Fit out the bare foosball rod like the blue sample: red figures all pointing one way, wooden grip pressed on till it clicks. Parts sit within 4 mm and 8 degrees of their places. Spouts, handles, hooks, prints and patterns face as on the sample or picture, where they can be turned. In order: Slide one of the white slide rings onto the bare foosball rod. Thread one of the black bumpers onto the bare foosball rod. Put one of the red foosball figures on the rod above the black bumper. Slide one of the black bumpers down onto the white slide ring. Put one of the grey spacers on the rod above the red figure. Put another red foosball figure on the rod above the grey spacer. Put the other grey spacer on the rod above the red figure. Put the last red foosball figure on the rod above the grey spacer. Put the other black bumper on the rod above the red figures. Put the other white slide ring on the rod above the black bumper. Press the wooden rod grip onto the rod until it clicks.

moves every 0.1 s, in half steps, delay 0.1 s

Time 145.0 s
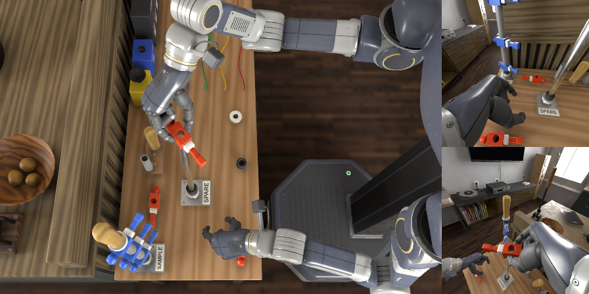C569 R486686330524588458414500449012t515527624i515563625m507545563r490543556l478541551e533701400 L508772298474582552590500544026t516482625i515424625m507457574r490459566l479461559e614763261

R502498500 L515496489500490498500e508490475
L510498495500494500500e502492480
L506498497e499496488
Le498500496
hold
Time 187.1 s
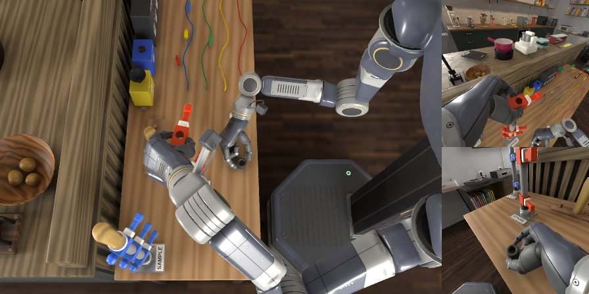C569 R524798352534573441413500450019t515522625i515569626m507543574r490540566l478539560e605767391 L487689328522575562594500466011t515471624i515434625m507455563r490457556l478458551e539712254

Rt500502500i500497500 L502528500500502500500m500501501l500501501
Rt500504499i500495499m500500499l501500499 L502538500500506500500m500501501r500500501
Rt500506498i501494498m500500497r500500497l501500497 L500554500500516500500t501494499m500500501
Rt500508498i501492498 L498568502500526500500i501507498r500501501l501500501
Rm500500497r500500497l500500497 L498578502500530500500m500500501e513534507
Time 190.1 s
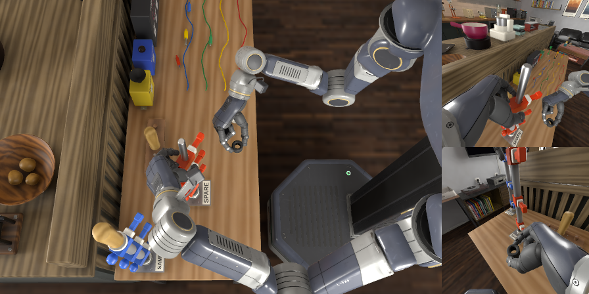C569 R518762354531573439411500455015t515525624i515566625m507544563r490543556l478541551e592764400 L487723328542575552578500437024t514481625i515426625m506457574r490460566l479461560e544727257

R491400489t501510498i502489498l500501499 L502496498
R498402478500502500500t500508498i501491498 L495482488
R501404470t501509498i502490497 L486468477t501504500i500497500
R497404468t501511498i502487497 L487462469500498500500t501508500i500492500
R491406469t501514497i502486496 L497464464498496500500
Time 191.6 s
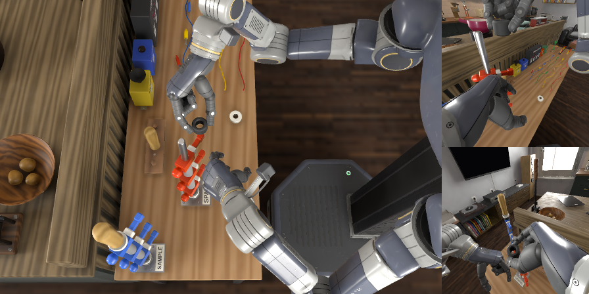C569 R493688335525573437407500463016t515525624i515566626m507545563r490543556l478541551e538717403 L517732332533579552585499447036t515488625i515418625m506457574r490460566l479461560e563747254

R465486473t501515497i502486496 L527562582
R478504476500504500500t501517496i502484495 L519562581
R491510485 L513566579498500500500e513518529
R497508492t501515496i502486496 L509570578498500502500e508514527
Rt501509498i501491498 L503572576498498502500
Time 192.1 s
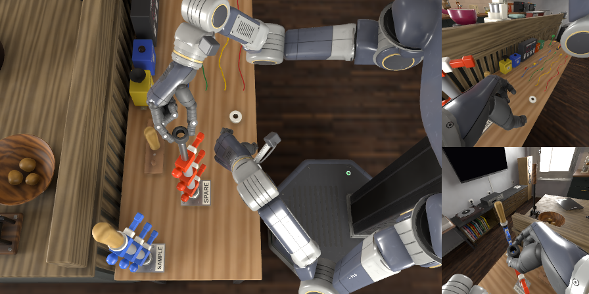C569 R487688330524573436406500465015t515525624i515566625m507545563r490543556l478541551e536714400 L522751355533580551584500446036t515488625i515418625m506457574r490460566l479461560e568754263

R502500498 L499572574
L494574573498498502500
L492576571498496502500
L492578567
L490578563500496502500
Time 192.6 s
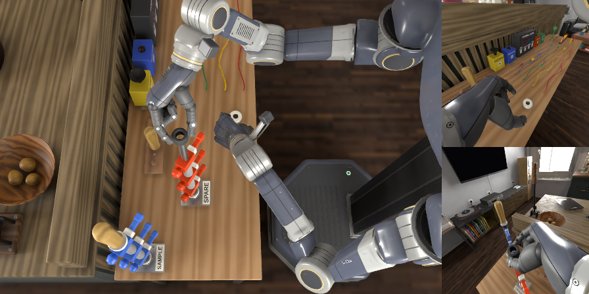C569 R487688329524573436406500466016t515525624i515566626m507545563r490543556l478541551e536714399 L520772375531581550585499448036t515488625i515418625m506457574r490460566l479461560e568756273

L489572557498496502500
L492562547498496502500
L495548533
L496536520e493496513
L499522510e494496505
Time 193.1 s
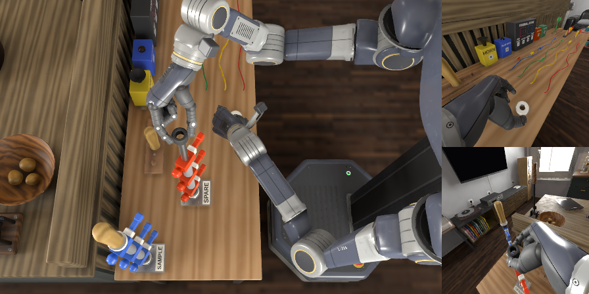C569 R487688329524573436406500466016t515525624i515566626m507545563r490543556l478541551e536714400 L518788387529582549586500449036t515488625i515418625m506457574r490460566l479461560e565755280

L502512504500498500500
hold
hold
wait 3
L500498498
hold
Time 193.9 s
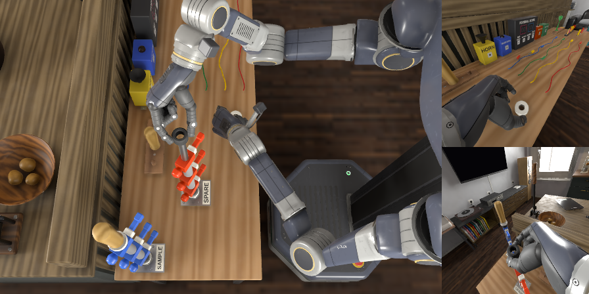C569 R487688329524573436406500466016t515525624i515566626m507545563r490543556l478541551e536714400 L518790388529582550587500450036t515488625i515418625m506457574r490460566l479461560e565755281

hold
hold
R504504496t501514497i503486496m500499501r500500501
R503508494t501519495i503481494
R504510496t501520495
R504514498m500500499r500500499
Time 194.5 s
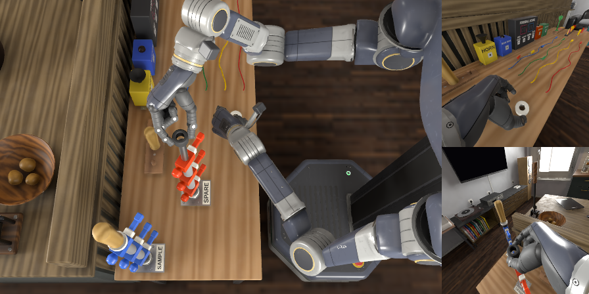C569 R487689329524573436406500466015t515525624i515565625m507544564r490543557l478541551e536715399 L518790387529582550587500450036t515488625i515418625m506457574r490460566l479461560e565755281

R502516500i503481494
R502518500
R502522500
R502528500t501523493i504477492
R502534500502500500500t501527491i505474490
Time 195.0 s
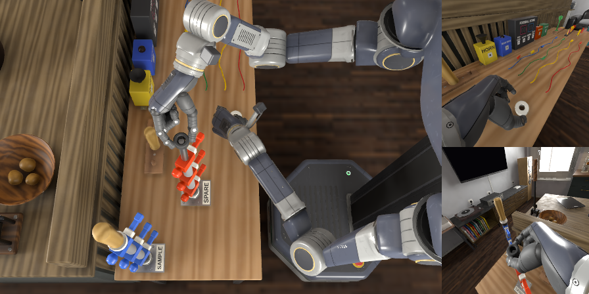C569 R487694329523573435406499466014t517526624i515566625m507545563r490543556l478541551e538719400 L518790387529582550587500450036t515488625i515418625m506457574r490460566l479461560e565755281

R502534500t500530489i505470487
R502526498t501533487i504467485
Rt501536485i502464482
R502512496t502538484i504463481
hold
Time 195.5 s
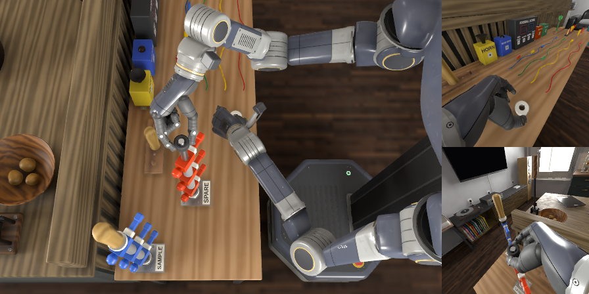C569 R487697329523573436406499466013t517527624i516565625m507544563r490543556l478541551e539722400 L518790387529582550587500450036t515488625i515418625m506457574r490460566l479461560e565755281

Rt501529489i504471487 L502500500
R502508498t500510497i501489497 L504510502
R502506498t500499500i501501500 L507522505
R502502498t500498500i501502500 L507528507
Rt499498500i500503500 L507528509t500494500i500504500
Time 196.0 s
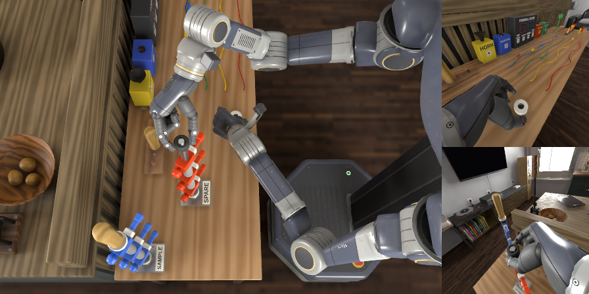C569 R487697329523573436406500466016t518524624i517567625m507545563r490543556l478541551e539722400 L519793388529582550587500450036t515488625i515418625m506457574r490460566l479461560e566755281

R504498496t499498500i500503500 L507526509t500493500i500505500
R504492498i500502500 L507522505i500505500
R504476500506500503500e488470505 L504512502t500495500i500505500
R504464500514500505500t498505500i498497500m499499512r500498510l501498508 Li500505500
R504470500517500507500 Lt499496500i500505500
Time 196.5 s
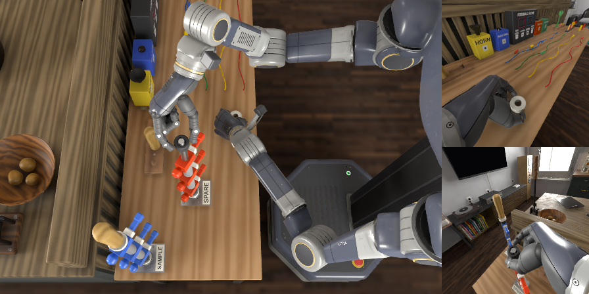C569 R487693329522577440406500466018t517523624i516569625m507544566r490542559l479540553e537716400 L520799390529582550587500450024t516480625i515425625m506457574r490460566l479461560e567756283

R504486498517500507500t499505500i499496500 Lt499495500i500505500
R502494498t499505500i500495500r500500502 Lt499498500i500502500
Lt500495499i501506499l500500499
Rt500503499i500496499m500500499 Lt500489497i501511497m500500497r500500497l500500498
Rt501508498i501491498m500500498r500500498l500500499 Lt500487497i501513497l500500497
